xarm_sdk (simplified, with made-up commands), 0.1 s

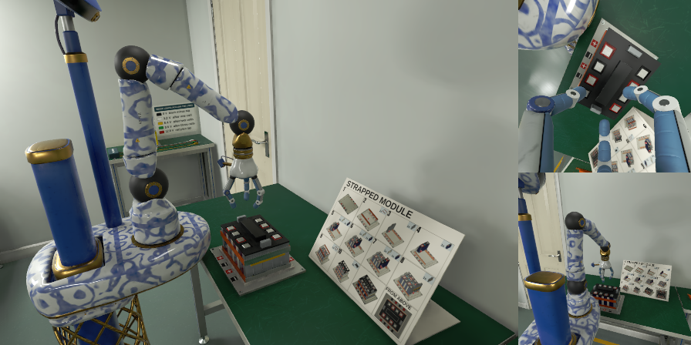R 330 -81 229, -3 1 -100, 100 0 -3, 63, tips 0 -39 147, 34 19 147, -35 20 147. Base. Camera -28 -965 665, 40 85 -34, 90 -44 -6
arm.set_servo_cartesian([329.7, -80.6, 229.5, -178.2, -0.3, 90.0])
arm.set_gripper_position(375)
arm.move_thumb(0.0, -39.1, 147.0)
arm.move_index(33.9, 19.4, 146.8)
arm.move_middle(-34.6, 19.8, 146.6)
base.move(0.0, 0.0, 0.0)

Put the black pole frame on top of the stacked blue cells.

arm.set_servo_cartesian([328.2, -80.8, 232.3, -177.8, -0.4, 90.0])
arm.set_gripper_position(373)
arm.move_thumb(0.0, -38.9, 147.0)
arm.move_index(33.6, 19.3, 146.8)
arm.move_middle(-34.2, 19.7, 146.5)
